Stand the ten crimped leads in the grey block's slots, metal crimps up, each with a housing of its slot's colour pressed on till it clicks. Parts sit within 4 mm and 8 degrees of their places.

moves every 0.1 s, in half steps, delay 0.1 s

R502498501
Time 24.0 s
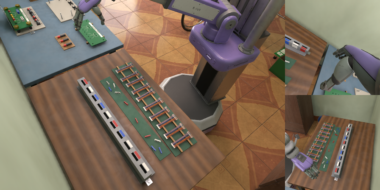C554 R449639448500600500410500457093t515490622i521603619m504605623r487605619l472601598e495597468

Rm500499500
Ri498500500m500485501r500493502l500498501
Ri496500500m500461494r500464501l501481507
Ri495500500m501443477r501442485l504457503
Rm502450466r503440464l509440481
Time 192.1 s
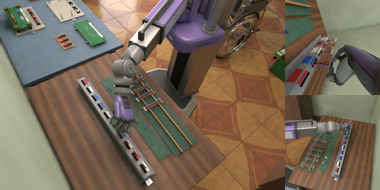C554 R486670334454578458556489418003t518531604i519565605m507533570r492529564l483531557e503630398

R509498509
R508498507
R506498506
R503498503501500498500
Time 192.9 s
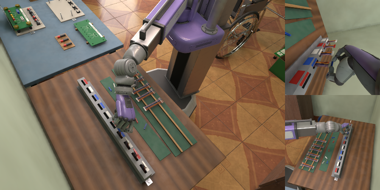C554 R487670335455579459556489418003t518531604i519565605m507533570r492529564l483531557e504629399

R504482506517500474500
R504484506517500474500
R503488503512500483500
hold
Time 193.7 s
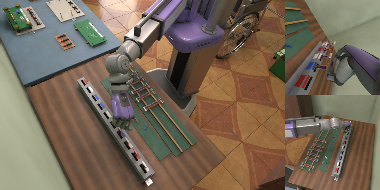C554 R489667336470591470554490416003t518531604i519565605m507533570r492529564l483531557e498622395

R506520506476500534500
R503514505477500532500
R499510504484500522500
R497504501
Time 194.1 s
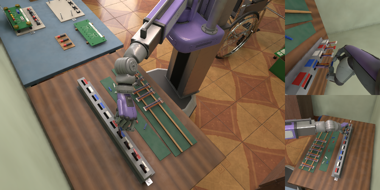C554 R489670336454579459556490418003t518531604i519565605m507533570r492529564l483531557e505629400

R498500499
R496498499
R498498499
hold
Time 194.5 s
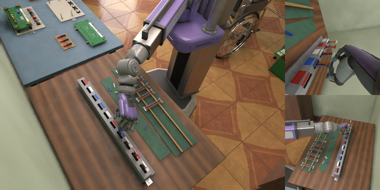C554 R489671336451576457556490418003t518531604i519565605m507533570r492529564l483531557e506631401

hold
R500498500
hold
R499498502
hold
R499498504
hold
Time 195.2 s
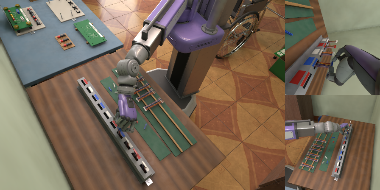C554 R488671335451576457556490418003t518531604i519565605m507533570r492529564l483531557e506631401

hold
R502498501
hold
R503496499
hold
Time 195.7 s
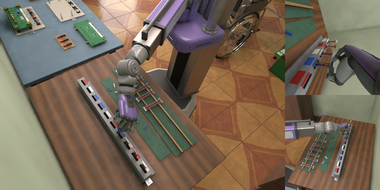C554 R488671335451576457556490418003t518531604i519565605m507533570r492529564l483531557e506631401

hold
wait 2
R499496504
R500496506
hold
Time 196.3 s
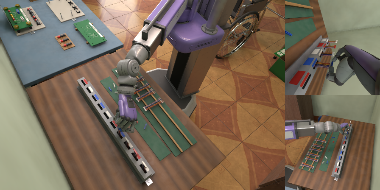C554 R488670335451576457556490418003t518531604i519565605m507533570r492529564l483531557e506631401

R503494505
R503492505501500498500
R503488503508500488500
R501486503516500476500
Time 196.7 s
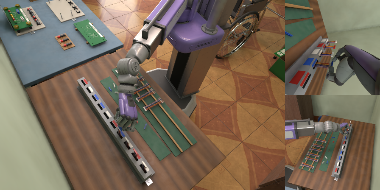C554 R489670336451576457556490418003t518531604i519565605m507533570r492529564l483531557e506630401

R497484501520500473500
R497486501518500479500
R497490501515498482500
R498490499514498484500
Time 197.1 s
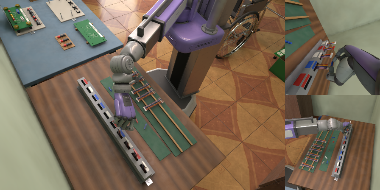C554 R489668336464587467555491417003t518531604i519565605m507533570r492529564l483531557e501625397

R497492501508498488500
hold
hold
hold
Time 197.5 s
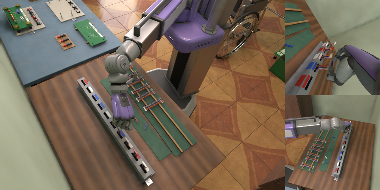C554 R489667336471591471555491417003t518531604i519565605m507533570r492529564l483531557e498622394

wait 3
R496506499490502511500
R491512495482504523500
R491514495477504530500
R492510497478502528500
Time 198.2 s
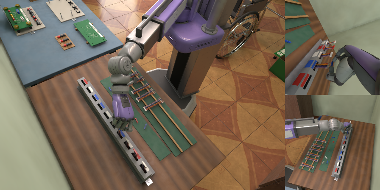C554 R488669335462586465555490417003t518531604i519565605m507533570r492529564l483531557e500625396

R497512501485500518500
R499510502
R501506503
R503502503
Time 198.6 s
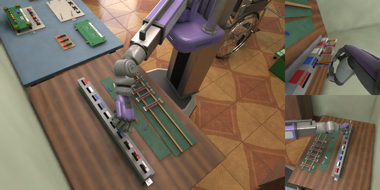C554 R487671334453578458556489418003t518531604i519565605m507533570r492529564l483531557e504630399

hold
R504498506t502506498
hold
R501496503
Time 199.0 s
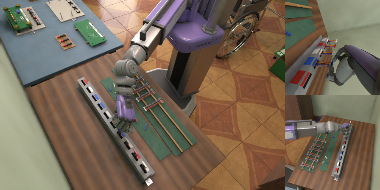C554 R488671335453578458556489418003t518531605i519565605m507533570r492529564l483531557e504631400

R499492502501500498500t500507497i500493496
R497486501504500493500i500494497
R501482504511500487500t500506497
R504482506515500480500t500506497
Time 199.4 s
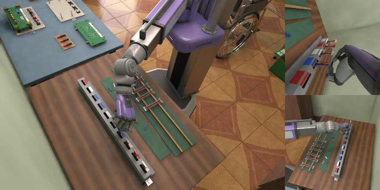C554 R487670335455580460555489417003t519530605i518564605m507533570r492529564l483531557e504630399

R506482506516500476500
R504484506516500476500i501495497
R501488503512500483500
hold
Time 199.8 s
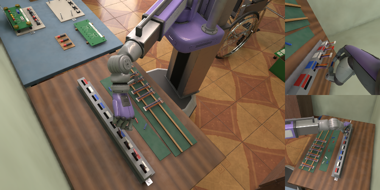C554 R489667336468589469554490416003t519530605i518565605m507533570r492529564l483531557e500624396

Rt499507496i501494497
R501498503t499508496i501493497
hold
R503504503496500507500t501509496i502492496
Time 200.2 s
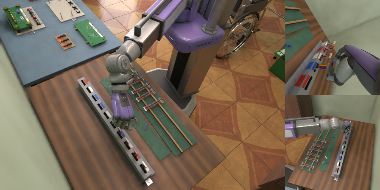C554 R489667336470591470554490416003t518531605i518565605m507533570r492529564l483531557e498623395

R505512504485500518500
R506516506478500528500
R504516506476500534500
R501512504480500527500
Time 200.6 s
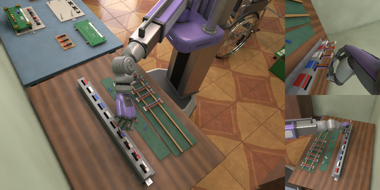C554 R489669336459583462555489417003t518531605i519565605m507533570r492529564l483531557e503626398

R497508501489500515500
R496502501
R496500501
R498498499
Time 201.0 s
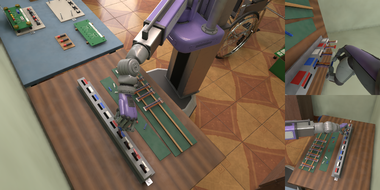C554 R489671336451576457556489418003t518531605i519565605m507533570r492529564l483531557e506631402

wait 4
R499498502
hold
hold
hold
R499498502
hold
R500498500
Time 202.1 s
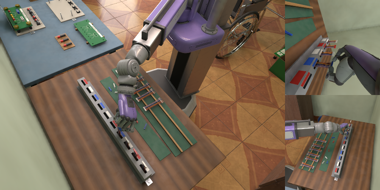C554 R488671335451576457556489418003t518531605i519565605m507533570r492529564l483531557e506631401

hold
R503496499
hold
hold
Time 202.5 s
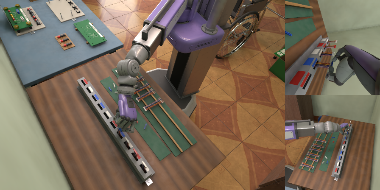C554 R489671335451576457556489418003t518531605i519565605m507533570r492529564l483531557e506631401

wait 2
R499496504
R500496506
hold
R502496507
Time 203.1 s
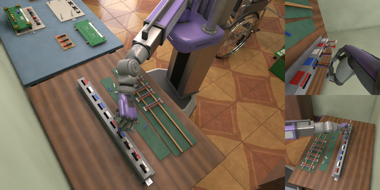C554 R489670335451576457556489418003t518531605i519565605m507533570r492529564l483531557e506631401

R503492505501500498500
R503488503508500488500
R501484503516500478500
R499486502521500475500
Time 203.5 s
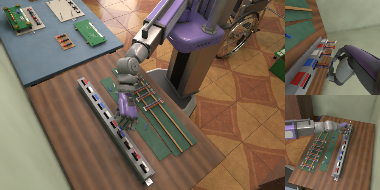C554 R489669336455579459555489417003t518531605i519565605m507533570r492529564l483531557e506630401

R497486501518498479500
R496490501515498480500
R498490499514498484500
R498492499510498489500
